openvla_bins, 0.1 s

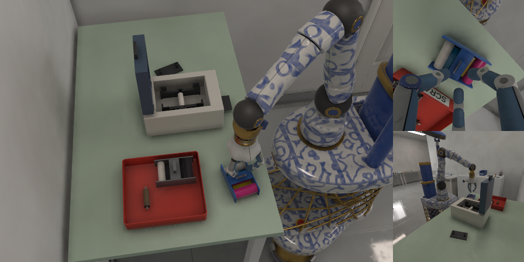R 131 102 1197, 2 57 82, 33 77 -54, 33, tips 0 -24 147, 21 12 146, -21 12 146. Base. Camera 1137, -2 -58 -82

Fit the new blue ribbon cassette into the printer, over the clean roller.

128 130 130 128 128 128 58 128 129 128 128 128 128 129 128 128 128 128 128
